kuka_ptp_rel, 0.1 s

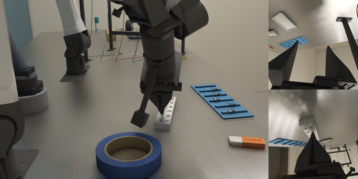R joints 28 2 126 26 63 -44, 329 -101 33, 12 58 -81, -98 21 1, 0. L joints 12 -13 114 54 85 -17, 333 238 136, 40 -18 -90, 49 87 4, 75. Camera 287 -673 287, -3 94 -34, 100 2 -3

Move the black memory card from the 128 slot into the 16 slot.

R: GRIP(16.0)
